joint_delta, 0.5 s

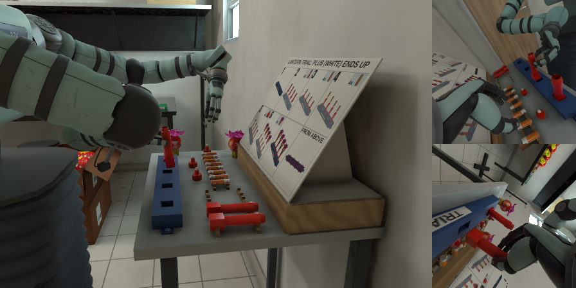R joints 77 9 -98 111 11 -102 51, 385 150 896, 97 -2 -25, 2 100 0, 17, tips 13 23 104, 18 53 105, 3 53 105. L joints 57 54 -29 71 142 -117 -16, 521 271 933, -24 -3 -97, -12 99 0, 39, tips 13 -14 104, 18 -66 105, 3 -66 105. Torso joints 229. Base. Camera 405 -629 1107, 14 95 -28, 99 -15 0

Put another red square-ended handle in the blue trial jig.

R499502528507559511479485t500507498i500495499m500498499 L500500500500500500500501t499501500i500500500m500500500 B500500500
